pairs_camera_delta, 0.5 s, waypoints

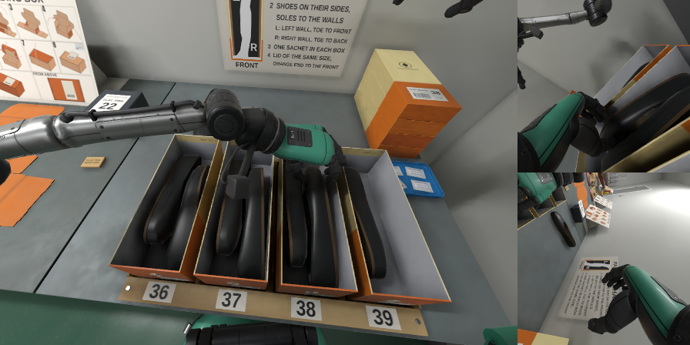R 270 -273 308, 3 -20 98, -96 -28 -3, 72, tips 15 3 124, 21 90 126, 4 90 126, -12 91 121, -28 92 108. L 116 7 389, 34 44 83, -94 11 33, 35, tips 14 -19 125, 21 -70 126, 4 -69 126, -12 -70 122, -28 -67 109. Base. Head -5 41. Camera 406, 2 -60 -80

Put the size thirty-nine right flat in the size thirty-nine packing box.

R: position x=-130 y=+7 z=+71 rotation rx=-6.2 ry=+0.1 rz=-3.6 grip=+1 thumb thumb_x=+0 thumb_y=+0 thumb_z=+0 index index_x=+0 index_y=+0 index_z=+0 middle middle_x=+0 middle_y=+0 middle_z=+0 ring ring_x=+0 ring_y=+0 ring_z=+0 little little_x=+0 little_y=+0 little_z=+0 | L: position x=-41 y=-34 z=-52 rotation rx=-0.1 ry=+0.0 rz=+0.5 grip=+29 thumb thumb_x=+0 thumb_y=+13 thumb_z=+0 index index_x=+0 index_y=-16 index_z=+0 middle middle_x=+0 middle_y=-17 middle_z=+0 ring ring_x=+0 ring_y=-16 ring_z=+0 little little_x=+0 little_y=-21 little_z=+0 | base forward=+0 left=+0 turn_left=+0.0 | head pan=+0.2 tilt=-0.2
